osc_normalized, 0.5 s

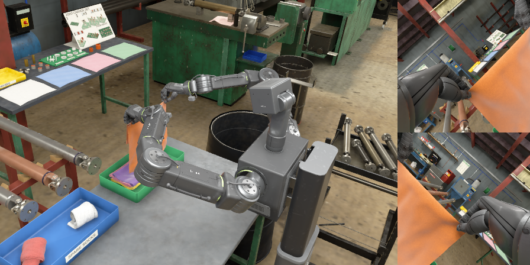R 628 -149 1183, 50 14 -86, 83 22 51, 0, tips 11 32 105, 14 42 105, 4 45 106, -10 38 102, -23 40 92. L 628 74 1183, 50 -13 -86, -83 22 -51, 0, tips 12 -32 106, 17 -43 106, 4 -42 105, -11 -39 102, -23 -40 92. Base. Camera -269 1161 2010, 40 -75 -53, -86 -51 6

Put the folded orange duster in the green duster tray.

[0.286, -0.023, -0.084, 0.011, -0.054, 0.002, 1.00, 0.000, 0.000, 0.000, 0.000, 0.000, 0.000, 0.000, 0.000, 0.000, 0.000, 0.000, 0.000, 0.000, 0.000, 0.000, 0.281, -0.026, -0.084, -0.015, -0.053, -0.002, 1.00, 0.000, 0.000, 0.000, 0.000, 0.000, 0.000, 0.000, 0.000, 0.000, 0.000, 0.000, 0.000, 0.000, 0.000, 0.000, 0.000, 0.000, 0.000]
